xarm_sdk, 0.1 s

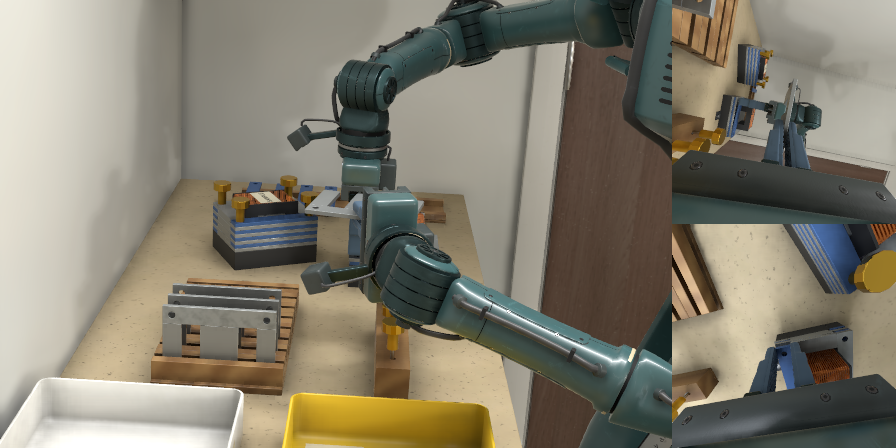R 404 -249 60, 1 0 -100, -18 -98 0, 19. L 435 -40 167, 9 -100 0, 1 0 100, 5. Base. Camera 646 1118 553, -15 -94 -32, -99 14 5
right.set_servo_cartesian([404.4, -249.3, 59.9, -179.8, -0.4, -10.2])
right.set_gripper_position(150)
left.set_servo_cartesian([434.7, -40.0, 167.2, 90.0, 0.6, 5.4])
left.set_gripper_position(38)
base.move(0.0, 0.0, 0.0)

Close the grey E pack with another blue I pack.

right.set_servo_cartesian([404.4, -249.4, 59.9, -179.8, -0.3, -10.2])
right.set_gripper_position(266)
left.set_servo_cartesian([434.6, -40.1, 167.5, 89.7, 0.7, 5.4])
left.set_gripper_position(0)
base.move(0.1, 0.0, 0.0)
